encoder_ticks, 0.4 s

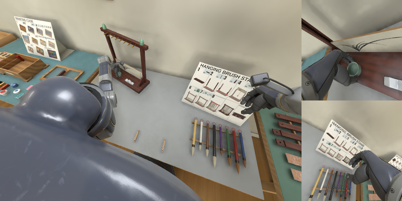R joints 49 90 -64 119 68 -98 63, 442 -159 340, -1 0 -100, 100 0 -1, 28, tips 15 25 125, 24 68 126, 6 68 126, -10 40 66, -22 39 60. L joints 55 49 -9 42 16 -55 -16, 503 662 47, 0 -1 -100, -81 -59 1, 44, tips 15 -17 124, 24 -76 125, 7 -75 126, -10 -43 56, -22 -42 51. Torso joints 568. Base. Head 34 57. Camera 92 40 675, 45 30 -84, 55 -83 0
2604,3072,1317,3403,2823,934,2769,28,15,25,125,24,68,126,6,68,126,-10,40,66,-22,39,60,2669,2601,1948,2525,2233,1426,1871,44,15,-17,124,24,-76,125,7,-75,126,-10,-43,56,-22,-42,51,568,0,0,2048,2429,2700

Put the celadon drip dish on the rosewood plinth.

2605,3072,1317,3403,2823,934,2768,28,15,25,125,24,68,126,6,68,126,-10,40,66,-21,39,60,2669,2598,1947,2532,2231,1423,1873,46,15,-15,124,24,-78,126,7,-77,126,-11,-42,56,-22,-42,51,568,0,0,2048,2429,2700
